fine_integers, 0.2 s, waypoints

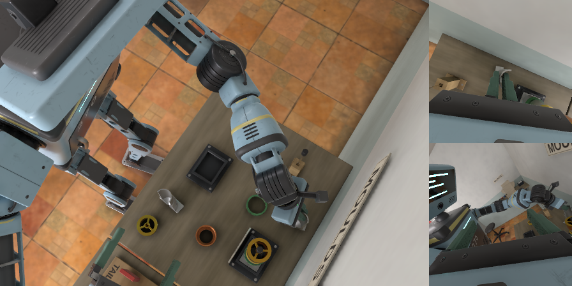R 392 -283 442, 8 99 -7, 90 -10 -43, 110. L 662 -41 124, 46 0 -89, 0 -100 0, 9. Camera 539 -296 1268, -13 29 -95, 92 39 -1
39169,-28268,44159,-14897,-8571,-9041,11000,66154,-4075,12402,-30510,-41,-7370,860

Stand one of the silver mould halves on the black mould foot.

39188,-28281,44142,-14895,-8567,-9039,11000,66069,-4110,13507,-30591,81,-7260,0
